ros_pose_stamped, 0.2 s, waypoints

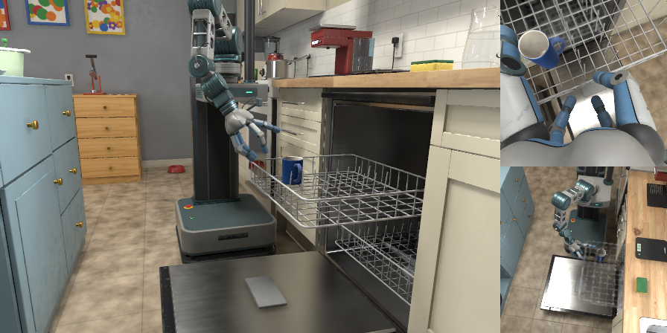R 555 18 657, 21 52 -83, 43 -81 -40, 139, tips 0 -123 138, 36 0 162, 0 34 162, -35 0 162. Camera 1673 -327 869, -94 27 -22, 27 96 0
pose: {position: {x: 0.5555, y: 0.0183, z: 0.6568}, orientation: {x: -0.937, y: -0.187, z: -0.162, w: 0.245}}
gripper: {position: 0.1388}
thumb: {thumb_x: 0.0000, thumb_y: -0.1234, thumb_z: 0.1379}
index: {index_x: 0.0357, index_y: 0.0000, index_z: 0.1617}
middle: {middle_x: 0.0000, middle_y: 0.0344, middle_z: 0.1619}
ring: {ring_x: -0.0345, ring_y: 0.0000, ring_z: 0.1618}

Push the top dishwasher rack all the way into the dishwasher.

pose: {position: {x: 0.5756, y: -0.0150, z: 0.6349}, orientation: {x: -0.941, y: -0.141, z: -0.183, w: 0.249}}
gripper: {position: 0.1353}
thumb: {thumb_x: 0.0000, thumb_y: -0.1265, thumb_z: 0.1354}
index: {index_x: 0.0297, index_y: 0.0000, index_z: 0.1617}
middle: {middle_x: 0.0000, middle_y: 0.0274, middle_z: 0.1609}
ring: {ring_x: -0.0275, ring_y: 0.0000, ring_z: 0.1608}
